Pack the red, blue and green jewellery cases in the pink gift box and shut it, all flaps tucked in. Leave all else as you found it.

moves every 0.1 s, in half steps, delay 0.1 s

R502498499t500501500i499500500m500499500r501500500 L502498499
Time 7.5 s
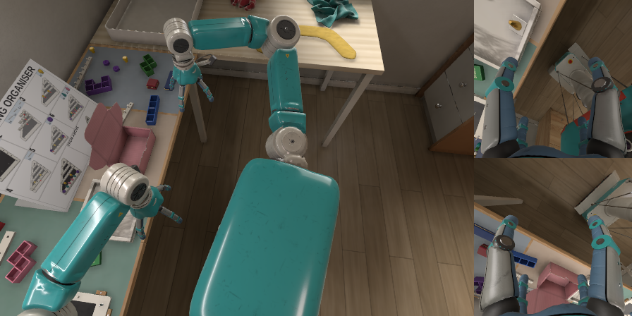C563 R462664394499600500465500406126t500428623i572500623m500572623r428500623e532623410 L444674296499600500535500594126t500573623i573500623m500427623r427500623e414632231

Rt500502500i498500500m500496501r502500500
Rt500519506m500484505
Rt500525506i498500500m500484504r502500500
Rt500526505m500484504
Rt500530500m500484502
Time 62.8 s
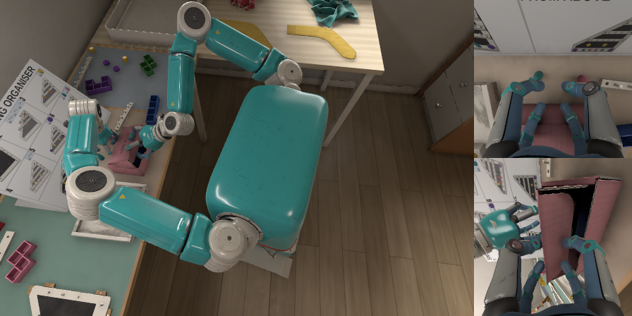C563 R415686354421561496541548423041t500472623i528500624m500527623r473500623e470618419 L382697362479598503441485579039t500526623i526500623m500474623r474500623e421633295

R509502500494500464500t500502500e509486509
R509500500494500464500i498500500e508488507
R510500497494500464500e505494504
R510502497493500463500t500502499i497500499r500500499
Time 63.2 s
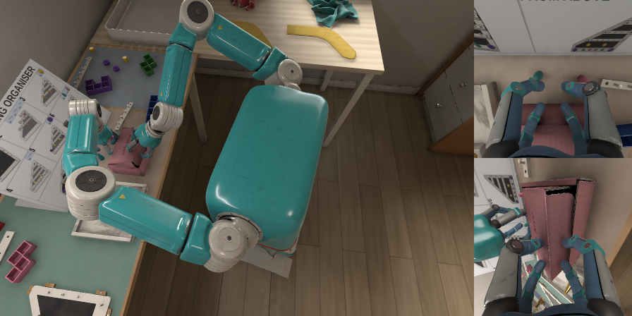C563 R417687354440579492552532421041t500473624i528500624m500527623r474500624e472615420 L382697362479598503441485579040t500526623i526500623m500473623r474500623e421633295

R508506498494500464500t500502499i499500499
R508512498493500467500 Lm500501500
R510518497493500472500r499500500
R508518498496500481500
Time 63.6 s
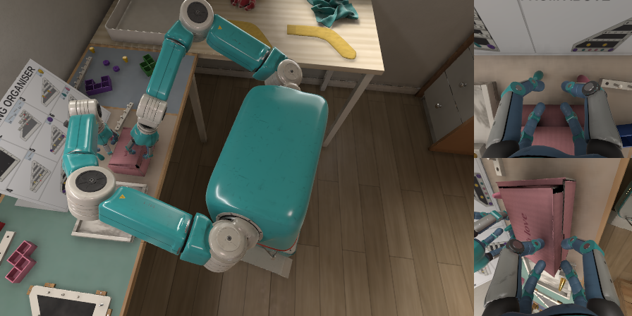C563 R418689354459591489557516420040t500474623i526500623m500527623r474500623e471618421 L382697362479598503441485579040t500526623i526500623m500473623r474500623e421633295

R506516499500500491500
R504512500
R503510501
hold
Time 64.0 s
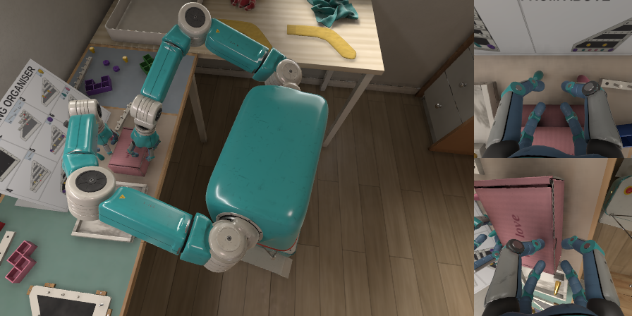C563 R420693354467594488559510420039t500474623i526500623m500527623r473500623e469622422 L382697362479598503441485579039t500526623i526500623m500474623r474500623e421633295

hold
Rt500499500
hold
R502498499t500499501
R502500499
R502504499t500499501
R502498499
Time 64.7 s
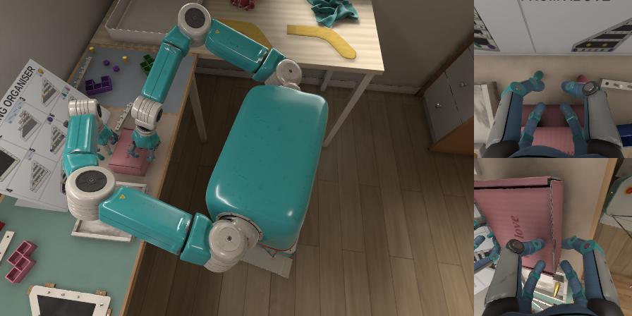C563 R420694354467594488559510420039t500474623i526500623m500527623r473500623e469622422 L382697362479598503441485579039t500526623i526500623m500474623r474500623e421633295

hold
R500498500
Rt500499500
hold
Rt500498500
Rt500497501i501500500r499500500 Lt500502500i502500500m500498500r498500500
R502482499t500488500i509500500m500509500r491500500 L500480500t500510500i510500500m500490500r490500500
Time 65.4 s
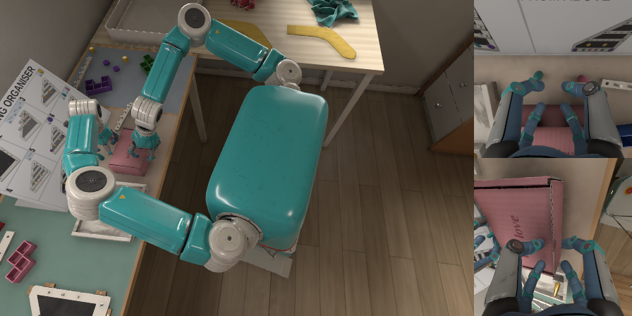C563 R420694354467594488559510420040t500474623i526500623m500527623r473500623e469622422 L382697362479598503441485579039t500526623i526500623m500474623r474500623e421633295

R504458500t500480500i515500500m500515500r485500500 L499454498t500515500i515500500m500485500r485500500
R508438514t500486500 L502434483
R516428537t500494500 L508424457t500507500i508500500
R519432563t500501500 L515428432
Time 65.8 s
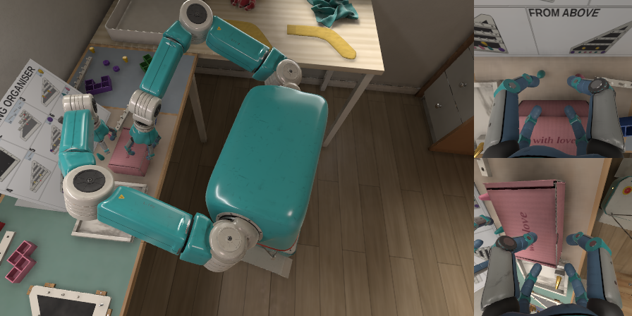C563 R420687355467594488559510420067t500457623i538500623m500538624r462500623e471619423 L382689361479598503441485579064t500539623i538500623m500462623r462500623e421629293

R521444580e550474569 L521436415
R523454586e553482571 L523444409
R522456584e553488567 L521448410
R519464572e546494554 L518458426
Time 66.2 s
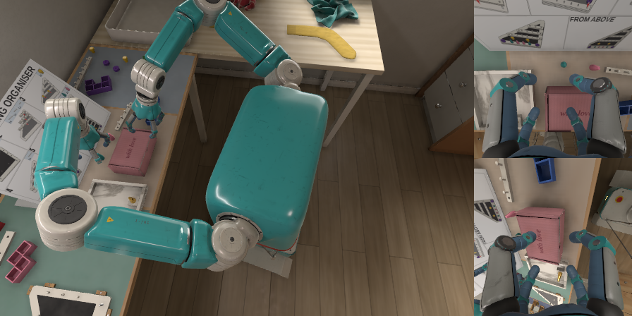C563 R425673373467594487559510420070t500458623i541500623m500542623r459500623e484613441 L386674342478598503441484579069t500541623i541500623m500459623r459500623e422616270

R514472554e537494537 L515468444
R509484532 L510480465
R505490513 L505488484
hold
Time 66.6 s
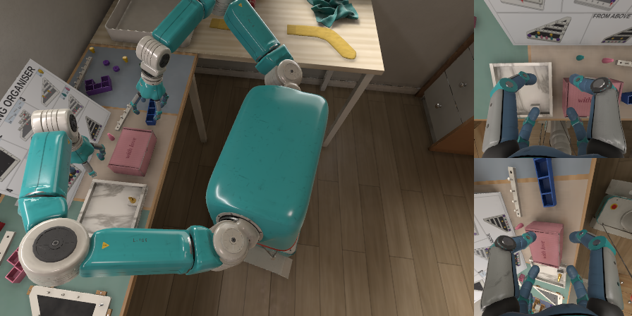C563 R427669383467594487559510420070t500458623i541500623m500542623r459500623e490612446 L388669332479598503441484579069t500541623i541500623m500459623r459500623e424614262

hold
hold
hold
hold
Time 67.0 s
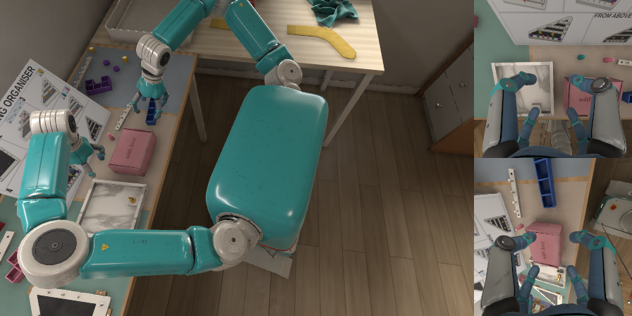C563 R427669383467594487559510420070t500458623i541500623m500542623r459500623e490612447 L388669331479598503441485579069t500541623i541500623m500459623r459500623e424614261

hold
hold
hold
hold
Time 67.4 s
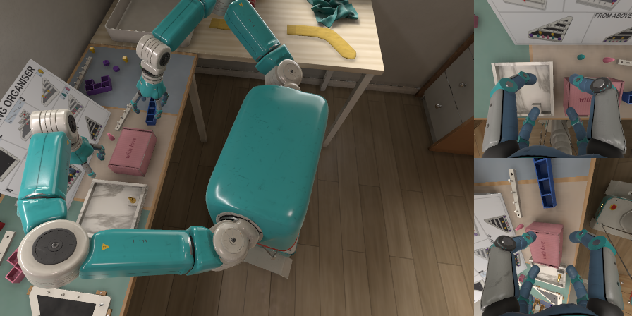C563 R427669383467594488559510420070t500458623i541500623m500542623r459500623e490612447 L388669331479598503441485579069t500541623i541500623m500459623r459500623e424614261

done
